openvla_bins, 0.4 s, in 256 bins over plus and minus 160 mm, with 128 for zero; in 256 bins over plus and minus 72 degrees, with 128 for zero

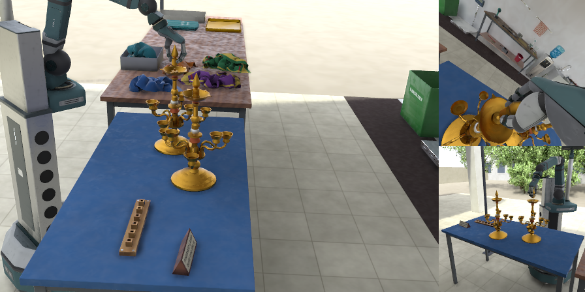R -182 -360 2007, -6 90 44, 98 14 -15, 16, tips 15 29 124, 21 59 125, 4 61 125. Base. Camera 931, 4 -91 -42

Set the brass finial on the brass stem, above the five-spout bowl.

128 131 130 128 128 128 3 128 128 128 128 128 128 128 128 128 128 128 128
